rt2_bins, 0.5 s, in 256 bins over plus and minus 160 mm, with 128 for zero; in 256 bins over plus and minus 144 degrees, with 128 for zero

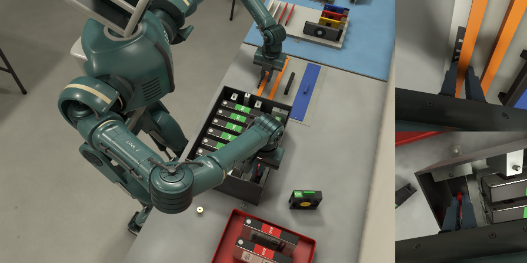R 469 -85 100, 0 0 -100, -100 1 0, 5. L 372 376 15, 1 1 -100, 100 -2 1, 15. Base. Camera 514 -627 1017, -23 54 -81, 92 39 -1

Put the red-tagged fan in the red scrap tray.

0 129 127 203 128 128 128 255 128 128 128 128 128 128 255 128 128 128
